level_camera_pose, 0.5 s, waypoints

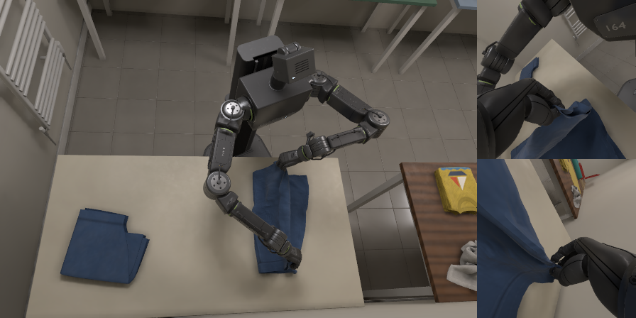R 378 1346 154, -1 93 -37, 100 0 -3, 0, tips 14 40 102, 22 49 105, 4 48 105, -10 44 103, -23 45 92. L 347 1238 544, 0 100 0, 99 0 11, 0, tips 10 -43 101, 19 -46 106, 4 -50 108, -11 -43 104, -23 -41 91. Base. Camera 1445, 11 91 41, 99 -12 0
R595836288499593463600500497000t500500500i500500500m500500500r500500500l500500500 L587809386500600500599500511000t500500500i500500500m500500500r500500500l500500500 B500500500

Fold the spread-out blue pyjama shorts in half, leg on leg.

R595837288t503523486i495483492m500491496l500501500 Lt507478487i497518491m501515493r501503499
